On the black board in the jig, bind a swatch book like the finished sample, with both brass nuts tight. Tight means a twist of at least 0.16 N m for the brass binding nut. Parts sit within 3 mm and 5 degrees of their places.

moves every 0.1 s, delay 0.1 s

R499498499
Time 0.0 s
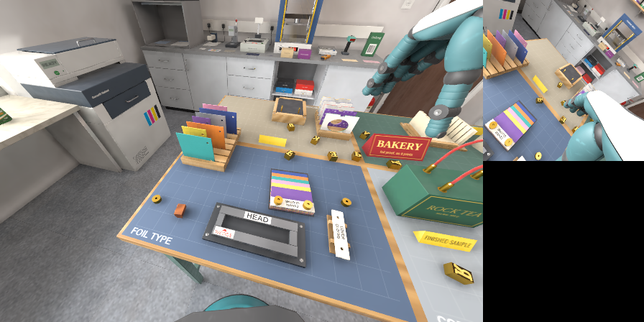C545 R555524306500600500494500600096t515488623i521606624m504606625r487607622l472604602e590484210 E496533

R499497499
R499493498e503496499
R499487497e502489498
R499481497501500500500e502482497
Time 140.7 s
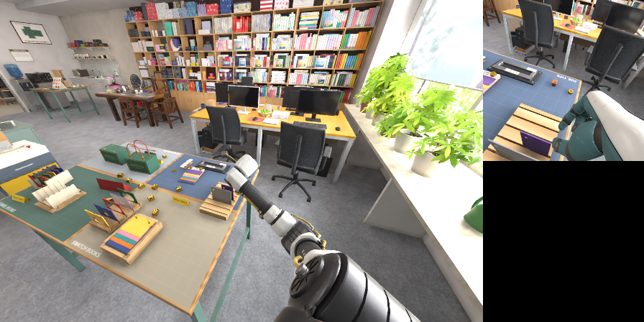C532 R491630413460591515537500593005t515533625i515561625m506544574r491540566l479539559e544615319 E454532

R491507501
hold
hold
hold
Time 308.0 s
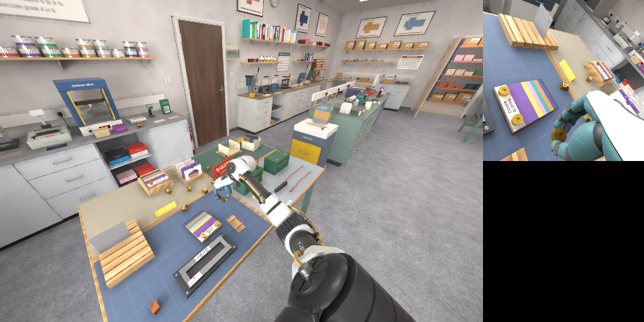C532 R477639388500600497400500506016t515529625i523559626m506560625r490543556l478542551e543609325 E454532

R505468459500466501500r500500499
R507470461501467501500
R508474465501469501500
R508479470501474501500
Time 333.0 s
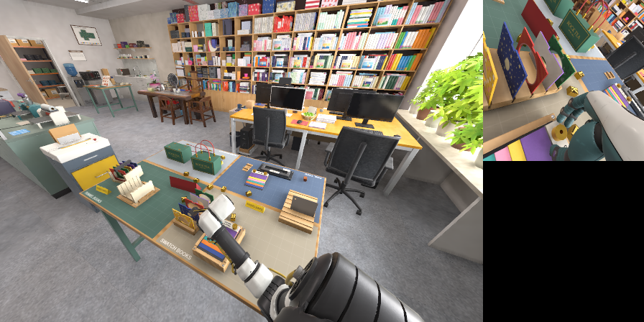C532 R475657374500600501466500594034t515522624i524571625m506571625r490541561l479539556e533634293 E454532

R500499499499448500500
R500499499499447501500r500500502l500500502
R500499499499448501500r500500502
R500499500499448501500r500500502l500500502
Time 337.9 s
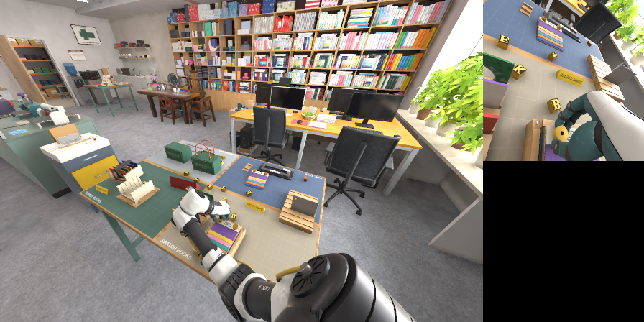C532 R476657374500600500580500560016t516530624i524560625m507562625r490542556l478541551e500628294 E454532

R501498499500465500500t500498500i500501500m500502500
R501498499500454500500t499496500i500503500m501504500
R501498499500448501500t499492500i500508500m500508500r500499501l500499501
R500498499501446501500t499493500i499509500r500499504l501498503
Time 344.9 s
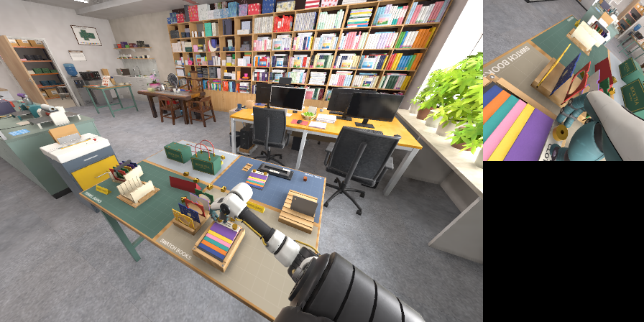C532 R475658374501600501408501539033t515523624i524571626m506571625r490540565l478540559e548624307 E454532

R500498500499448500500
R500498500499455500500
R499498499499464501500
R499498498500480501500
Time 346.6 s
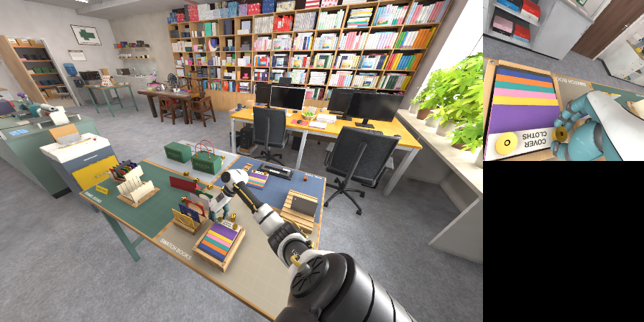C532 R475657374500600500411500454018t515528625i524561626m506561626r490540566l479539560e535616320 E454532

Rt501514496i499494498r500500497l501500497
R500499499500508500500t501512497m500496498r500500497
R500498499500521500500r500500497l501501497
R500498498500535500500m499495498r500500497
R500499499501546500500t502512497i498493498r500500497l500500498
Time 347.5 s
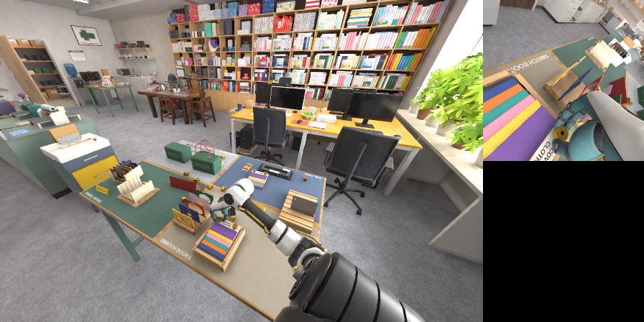C532 R475657374500600500409500540016t515531625i524560626m506563626r490540559l479540553e548625305 E454532

R500499500500554500500
R500499500500555499500r500501499l500501499
R500499500500556499500
R501499500501557499500
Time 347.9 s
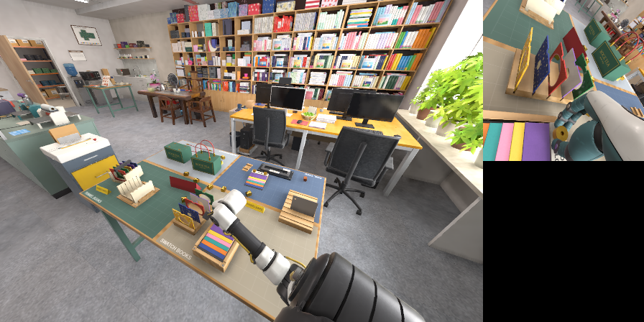C532 R475657374499600499461500592015t515531625i524560626m506563625r490541557l478541552e530634292 E454532

R501499500501558499500r499501499l500501499
R501499499500559498500
R501499499500559498500
R501499499500552499500
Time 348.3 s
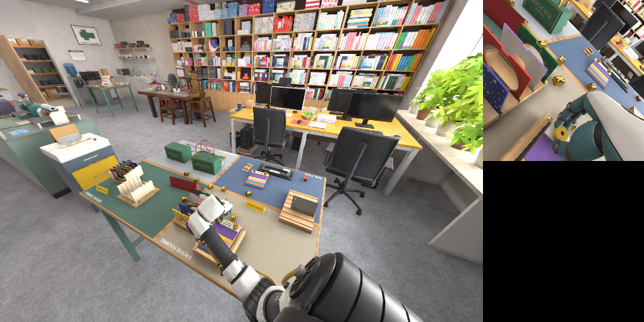C532 R475657375499600500540501592015t515531625i524560626m506563625r490542556l478542551e508633290 E454532

R501498499500542499500
R501498498500525500500
R501498498500511500500t502510497i499495498m500495498r500501500
Rt501509497
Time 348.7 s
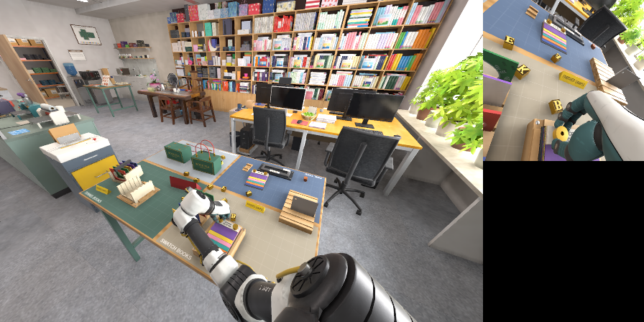C532 R475657374500600500578500562016t515531625i524560626m506562625r490542556l478542551e500629294 E454532

Rt501510497
Rt501511497i499494498m499494498
R500498498500495500500t500507498i499496499m500497499
R500498498500487500500t500501500i500499500m500499500
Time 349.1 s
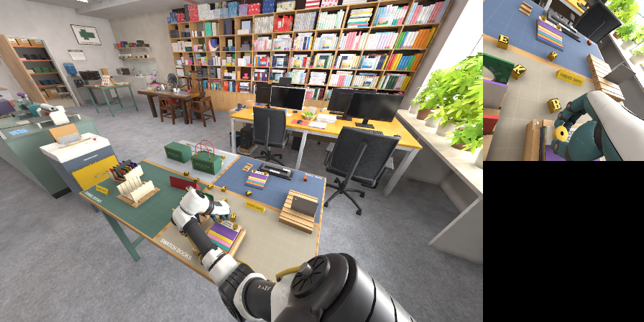C532 R475657374500600500580500560016t516530624i524560625m506562625r490543556l478542551e500628294 E454532

R500498499500476500500t500498500i500502500m500502500
R501498499500462500500t499496500i500503500m500504500
R500498499500451500500t499492500i500509500m500508500r500499501l500499501
R500498499501447501500t499493500i500510499m500510500r500500503l501497503
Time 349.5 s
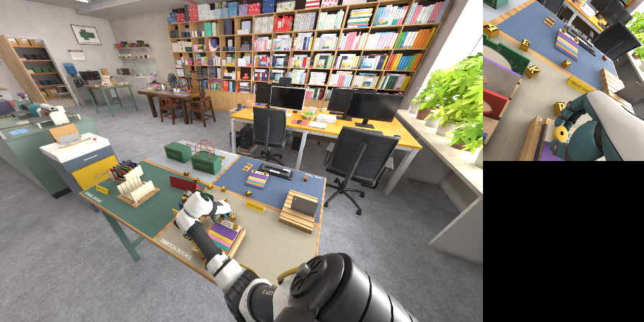C532 R476658374500600499551500586023t516527625i524564626m506565625r490543556l478542551e509633289 E454532

R500498499501447501500t499497500i499507500m500505500r500499504l501497504
R500498499501447501500i499502500m500501500r500498507l501499505
R499497499500447500500l500500503
R499497499500447500500r500499505l500500502
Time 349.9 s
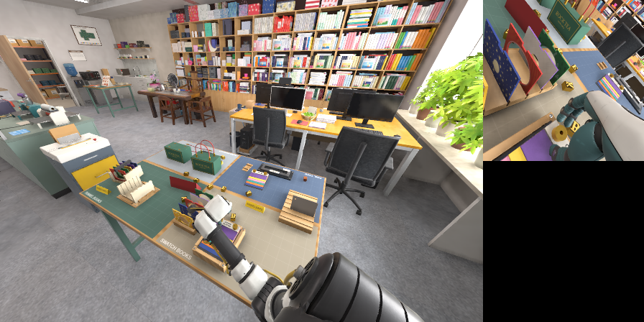C532 R475658374500600500489500599035t515522625i524572626m506572625r490541561l479539555e524635290 E454532

R499498499500447501500i500499500r500500502l500500502
R499498499500447501500r500500502
R500499499500447501500r500500501l501500502
R500499500499447501500
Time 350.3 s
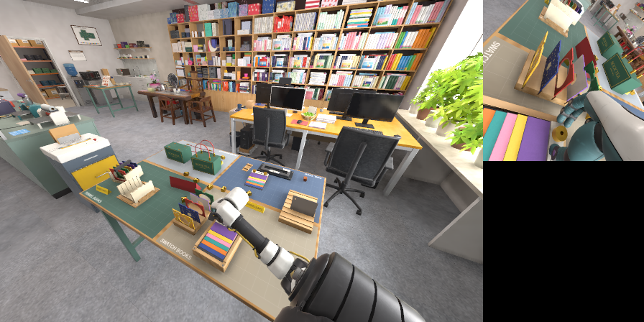C532 R475657374501600500419501558033t516523625i523571626m506571625r490540566l478539558e547626304 E454532

R500499500499447501500
R499498501499448501500t498499500
R499498500500450501500
R499498499500458501500m500499500
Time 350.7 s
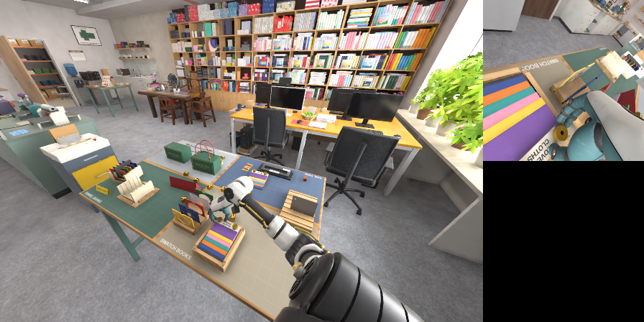C532 R475657374501600500400501498033t516523624i523571626m506572625r490540566l479539559e545620314 E454532

R499498498500469501500
R500498498499483500500
hold
hold
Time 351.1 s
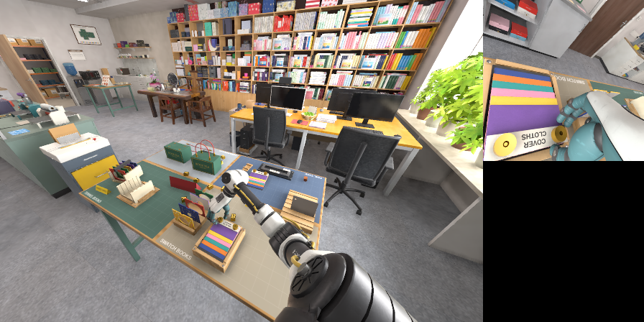C532 R475658374500600500411500455034t515523624i523571626m506572626r490540566l479539559e535617320 E454532

Rm500498499
R500498499t500504500i500496500
Rt500505500i500494500m500499500
Rt500505500i500494500
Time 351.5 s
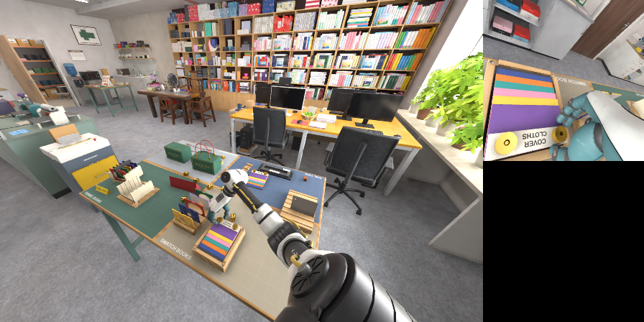C532 R475657374500600499411500454033t515523624i523570626m506572625r490540566l479539559e534616320 E454532

Rt500505500i500494500
Rt500504500i500494500
Rt500504500i500494500
Rt500501499i500498499m500499499
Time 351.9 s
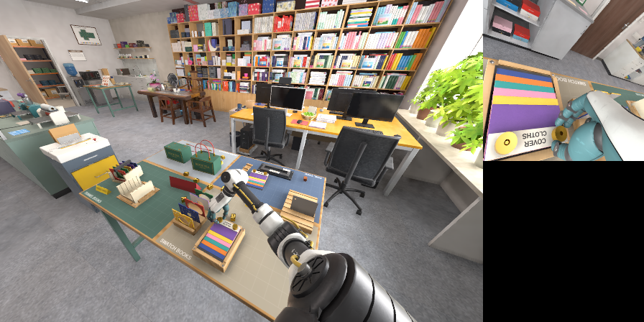C532 R475657374500600500411500454023t515529625i524562626m506571626r490540566l479539559e534616320 E454532

Rt501506498i499497498m500496499r500500499l500500499
R500498499501501500500t501510497i499495498m500495499r500500497l500500497
R500498499501511500500m500496499
R500498499500525500500i499494498m500497499r500500497l501501497
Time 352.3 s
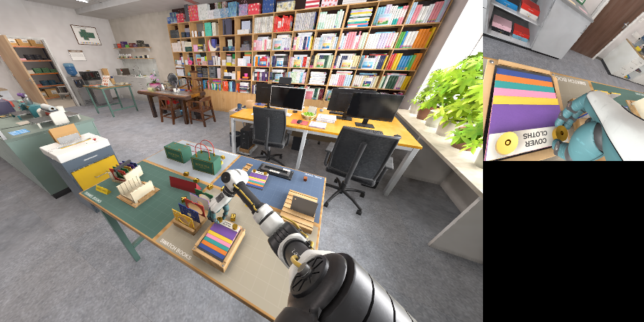C532 R475657374500600500409500459018t514532624i524562626m506566624r490540564l479539557e536617319 E454532

R500498499500539500500t502509498i499493498r500500497
R500498499500548500500i499492498r500500497l501501498
R499498499501551500500i498492498r500500497l500500498
R499498500501553500500t503509498m500497500r500500497l500500498
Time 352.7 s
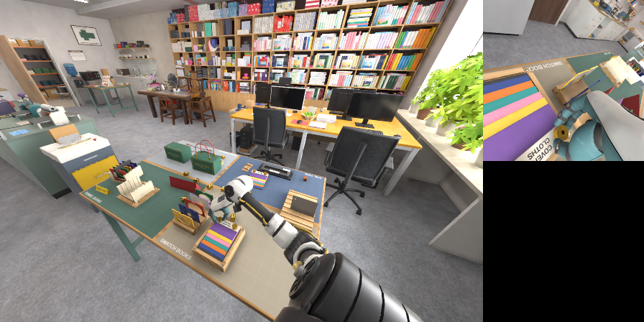C532 R475657374501600499400501510016t514533624i525561626m506566624r490540561l479540554e546620314 E454532

R499498501501554500500t504509498i497493498m500495499l500500498
R500498504501555500500t502508498m500494498r500501498l500501498
R501499505501555499500m500492497r500501498
R502502504500555499500i499499500m499490497
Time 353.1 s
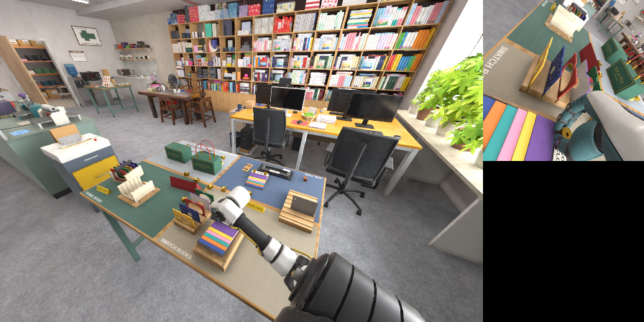C532 R475657374498600500433499574007t516539622i523554624m507568625r490540558l478541552e545629301 E454532

R503503502500557498500t500501500i500502501m499490496r500501499l500501499
R503502500500559498500t497502500i500499500m499492497
R503502498499559498500
R503502497499560498500t496503499i499497499r499501499
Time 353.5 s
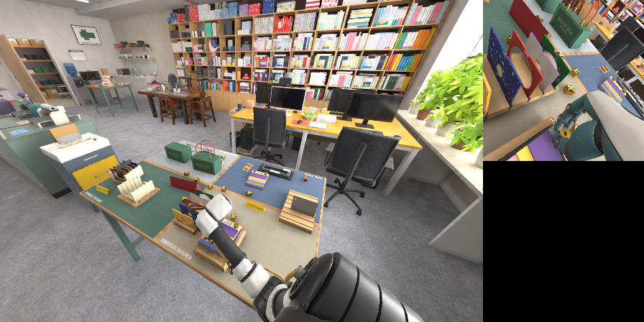C532 R475657375498600500516500599008t519538623i523554624m506566625r490541557l478542551e517635289 E454532

R504501496499558498500
R505501495499550498500
R505500495499539498500t494506498m500495499r500501500
R504500495498522498500
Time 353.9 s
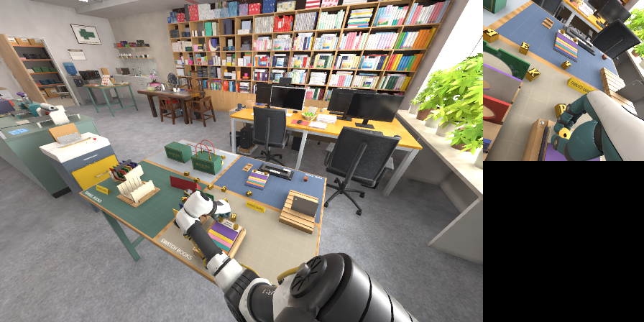C532 R475657375498600502571500570008t519535624i523553624m506564624r490542556l478542551e504631292 E454532

R504500494498509498500
hold
Rt493507498
hold
R503502494498494499500t497503499i500499500m500498499
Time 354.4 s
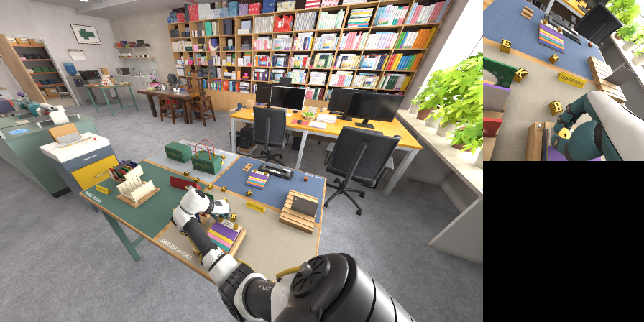C532 R475657375499600502580500561008t519535624i523553624m506564624r490543556l478542551e500628294 E454532

R503502494498485499500t500499500i500501500m500501500
R503501495498472498500t500497500i500502500m500502500
R503501495498459498500t498495500i500504500m500504500
R503501496499451499500t496489500i501515500m500509500r500499502l500499502
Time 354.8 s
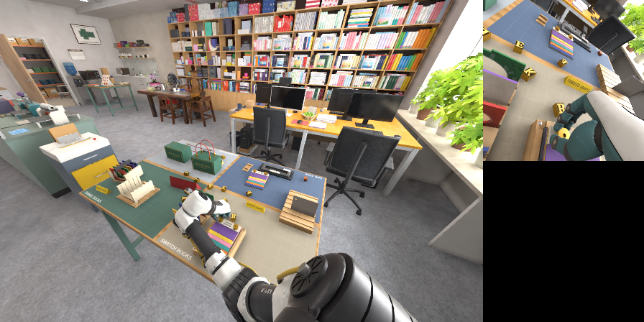C532 R475657375499600501560500580012t522533624i523555624m506565624r490543556l478542551e507632290 E454532

R503500497500447499500t494489500i501517501m500506501r500497504l500499503
R501499498500446499500t494490500i500516500m500502501r500498506l501498506
R499499499500446499500t497497500i499505501r500499503l500499504
R498499499499446500500t499501500i499499500r500500502l500500502
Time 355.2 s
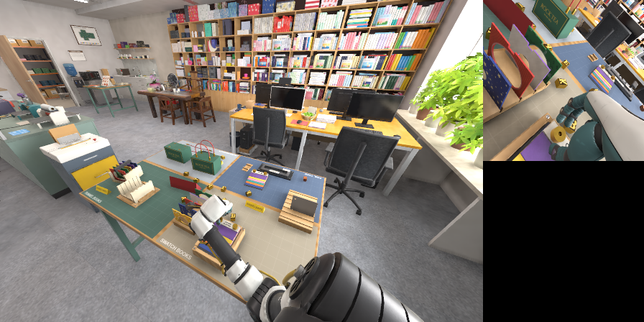C532 R475657375500600501493499600037t515520624i524574625m506571625r490540561l478540555e525635290 E454532

R498499499499446500500r500500502l500500502
R498499498500446500500i500498500
R499499498500446500500r500500502
R500499498499446500500r500500502l501500501
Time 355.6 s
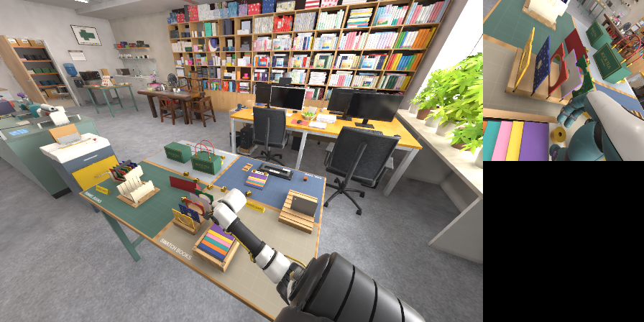C532 R475657375500600501434500576034t515522624i523571625m506571625r490540563l478540558e541631298 E454532

R500499499499446500500r500500502
R499499500499446500500
R499498500500446500500l500499501
R499498500500451501500
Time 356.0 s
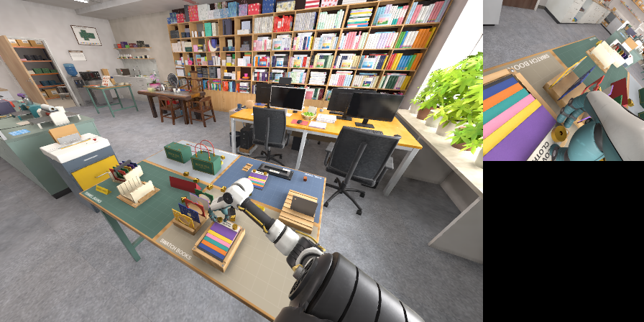C532 R475658375501600500401501512033t515523624i524571625m506571625r490540566l479540558e546621312 E454532

R499498499499459501500
R499498498499473501500
hold
R500498498500497500500
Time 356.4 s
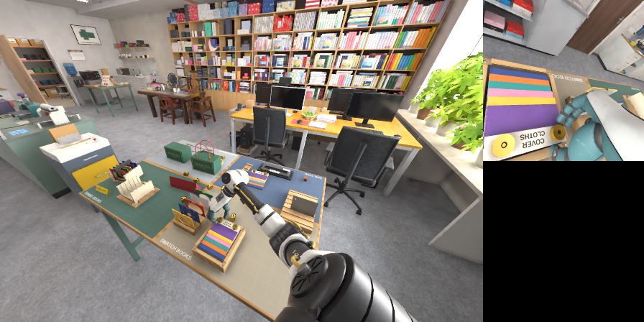C532 R475658375500600500410500457034t515523624i524571625m506571625r490540566l478539559e535617320 E454532

hold
hold
Rt500505500i500496500m500496500
hold
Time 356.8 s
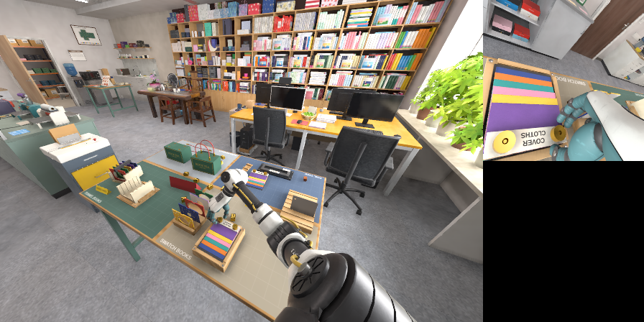C532 R475657375500600500411500454033t515523624i524571625m506571625r490540566l478539559e534616320 E454532

Ri500495500m500496500
Rt500504500i500495500m500496500
Rt500504500i500495500m500496500
Rt500504500i500495500m500495500
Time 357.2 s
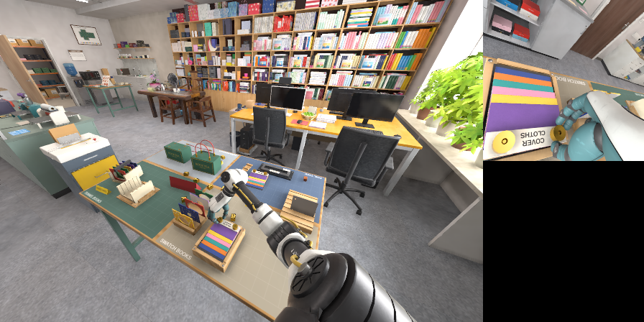C532 R475657375500600500411500454023t515528624i524565625m506566625r490540566l478539559e534616320 E454532

Rt500499500i501500500m500495500
Ri500501500m500495500
Rm500495500
Rm500495500
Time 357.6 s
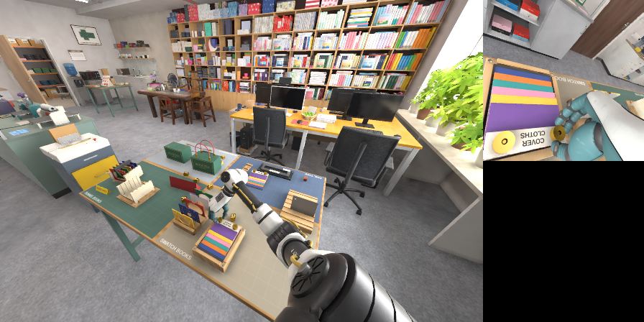C532 R475657375500600500411500454019t515528624i524564626m506559625r490540566l478539559e534616320 E454532

Rt500504499i500498499m500499499
Rt501508498i499496499m500498498r500500498l500500498
R501498499500503500500i499496499r500500497l501500497
R500498499500515500500r500500497
R500498498500529500500t500507499i500496499m500497499r500500497l501501497
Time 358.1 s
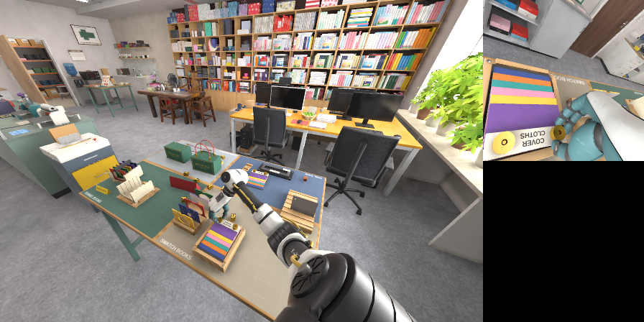C532 R475657375500600500408500461016t515530624i523563625m506558625r490540563l479539557e536617319 E454532

R501498498500542500500r500500497
R501498498500549500500t502508499i499495499m500496499r500500497l500500498
R500499497500553500500t503508498m500495498r500500497l500500498
R499499497500554500500t503509497i499494498m500494497l500501498
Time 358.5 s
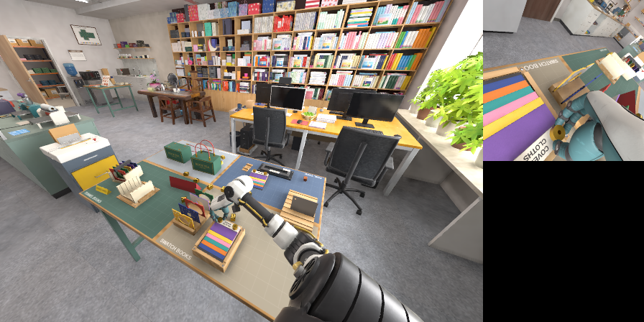C532 R475657375500600500401500515015t513531624i524562625m506558625r490540560l479540554e546620313 E454532

R498499498501554500500t504510497i499495498r500501498l500501498
R498499498501553500500m499495498r500501498
R498498498500555500500l500501499
R498498498500556500500
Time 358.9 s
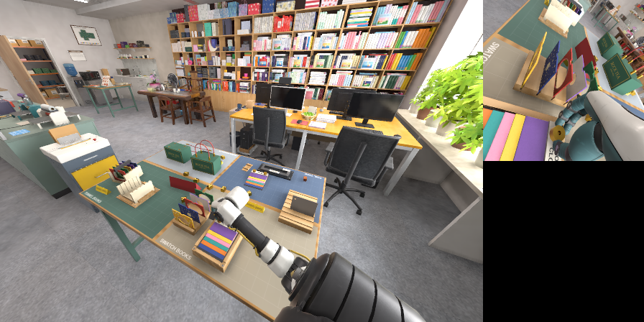C532 R475657375500600500437500578015t513530624i523562625m506558625r490541557l478541552e542630299 E454532

R498498499500557499500r500501499l500501499
R498498499500558499500
R497498499500559499500
R497498500500560499500t505511497m500497498r499502499
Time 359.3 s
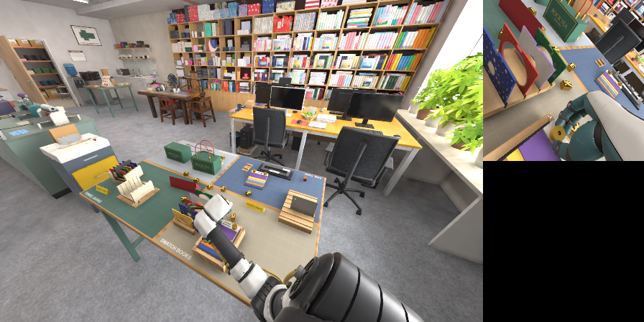C532 R475658375499600499512501599014t513530624i523561625m506557625r490542556l478542551e520635290 E454532

R497498500500555499500
R497498501501546499500
R497498501500533499500
R497497501500517499500
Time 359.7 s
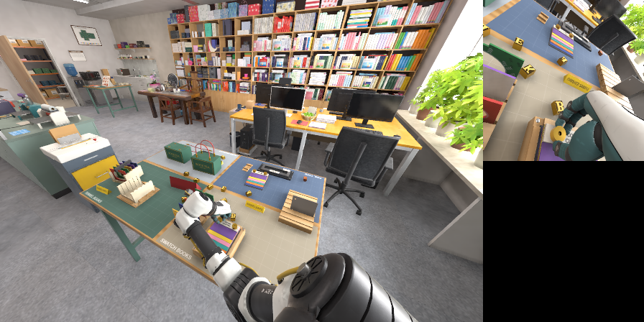C532 R476658375500600500577500564015t513530624i523561625m506557624r490543556l478542551e501629294 E454532

hold
hold
R497498501500491500500t505509498i500497499m500497499
R497498501500480500500t502503500i500499500m500499500
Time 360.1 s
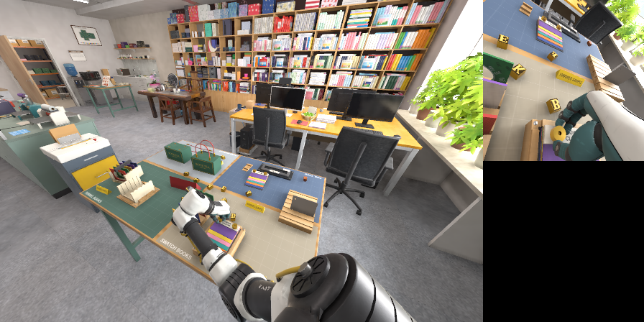C532 R475658375500600500579500561015t513530624i523561625m506558624r490543556l478542551e499628295 E454532

R497498501500465500500t500499500i500501500m500501500
R498498500500454500500t500497500i500503500m500503500
R499498499500448500500t500496500i500505500m500504500
R499498499500447500500t501493500i500507501m500511500r500499502l500499501
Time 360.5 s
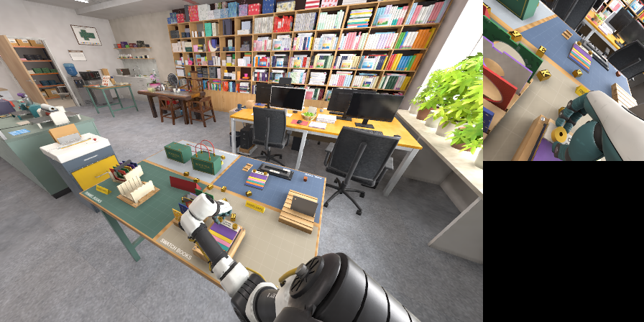C532 R475657375500600500539500592021t513527624i523564625m506561625r490543556l478542551e508633290 E454532

R500498498500447500500m500511500r500498506l501498505
R500499498500447500500t501498500i500503500m501507500r500499504l500498504
R500499498500447500500t501501500i500502500r501497504l501499506
R499499499500447500500r500498504l501499504
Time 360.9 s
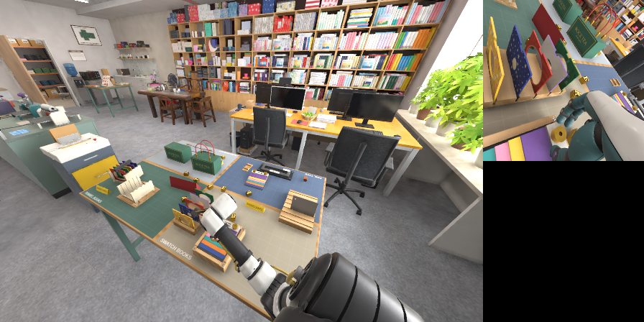C532 R475657375501600500466500594034t514521624i523570625m506571625r490541560l478540555e527635291 E454532

R500499499499448500500l501499504
R500498499499448501500r500500502
R500499499499448501500r500500502l500500501
R500499499499447500500r500501501
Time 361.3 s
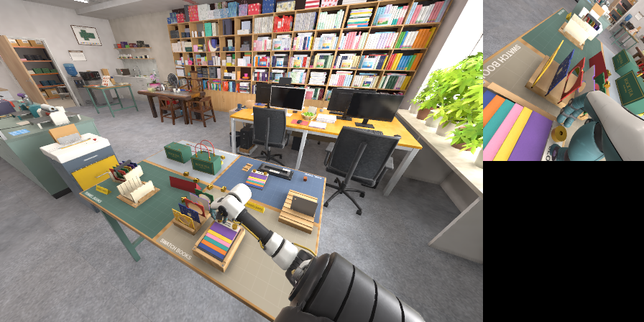C532 R475657375500600500408500539034t515523624i523571626m507571625r490539565l479539560e548624307 E454532

R500498499499447500500r500501501
R500498500499448500500
R500498500499455501500
R499498498499465501500
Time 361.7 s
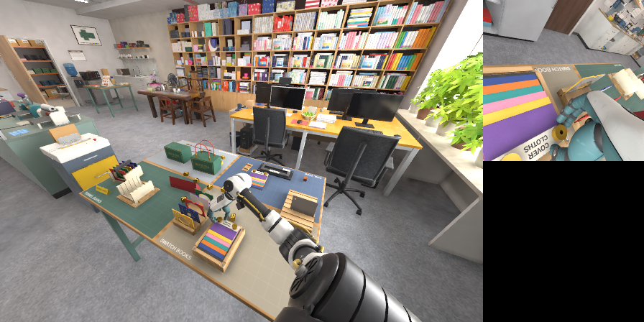C532 R475657375501600500403501477034t515523624i523571626m507571625r490540566l479539560e543619316 E454532

R500498498500480500500
R500498498500492500500
hold
hold
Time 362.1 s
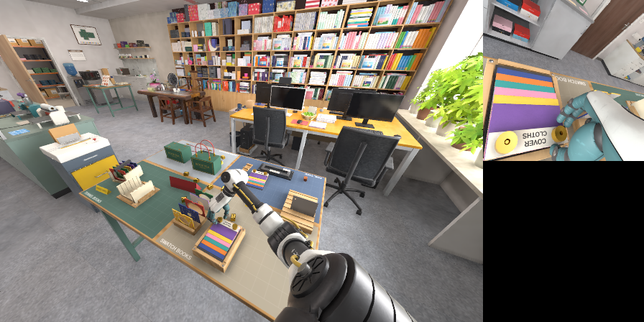C532 R475657374500600500411500454034t515523624i523571626m507571625r490540566l479539560e534616320 E454532

R500498499
Rt500505500i500494500m500496500
hold
Ri500494500m500496500
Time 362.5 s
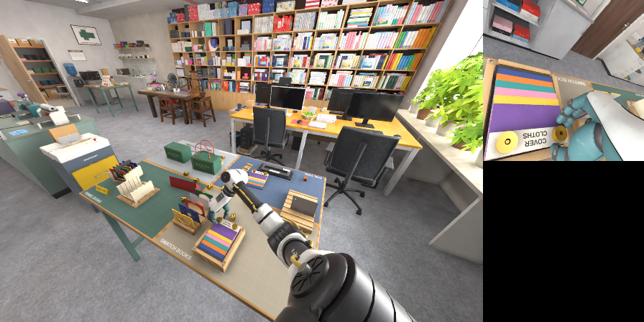C532 R475657374500600500411500454028t515525624i523568626m507569625r490540566l479539560e534616320 E454532

Rt500504500i500494500m500496500
Rt500504500i500494500m500496500
Rt500504500i500494499m500496500
Rt500499500i500499499m500496500
